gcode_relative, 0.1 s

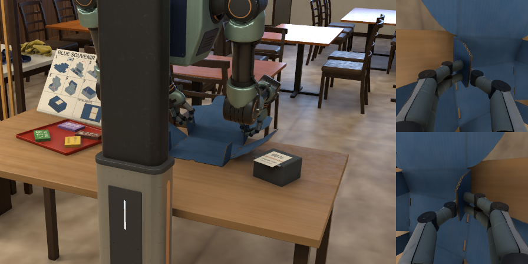R 539 -124 65, 33 40 -85, 14 -92 -38, 0, tips 0 -6 145, 12 10 146, -12 9 146. L 540 119 65, 33 -40 -85, -15 -91 38, 0, tips 0 11 144, 12 -5 146, -12 -5 145. Base. Camera -1281 -653 715, 88 35 -33, 38 -92 3

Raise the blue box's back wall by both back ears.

T1 G91 G1 X-6.1 Y0.4 Z-3.0 A0.3 B0.6 C-0.3 S0.4
T2 G91 G1 X-6.4 Y0.1 Z-4.1 A-0.1 B0.7 C0.0 S0.0
